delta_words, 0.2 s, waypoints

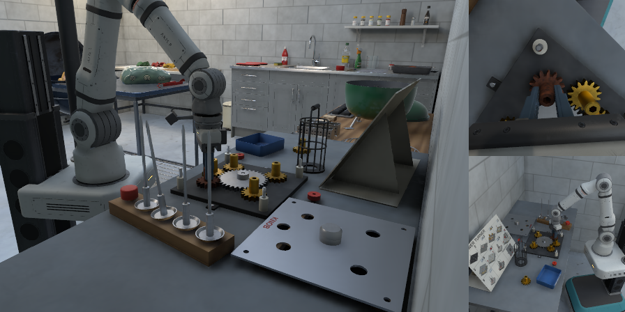R -63 320 828, 0 100 0, -22 0 98, 23. Base. Camera 356, 0 31 95, 100 -1 0

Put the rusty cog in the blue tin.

R up 19 close 23
